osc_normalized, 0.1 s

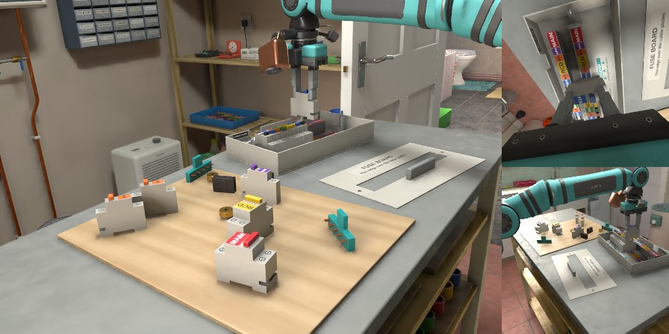R 912 -76 142, 0 0 -100, -99 12 0, 42. Base. Camera 235 829 377, 65 -67 -35, -73 -68 -6

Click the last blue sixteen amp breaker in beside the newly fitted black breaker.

[-0.002, 0.001, -0.034, 0.000, 0.000, 0.000, 0.41, 0.000, 0.000, 0.000]
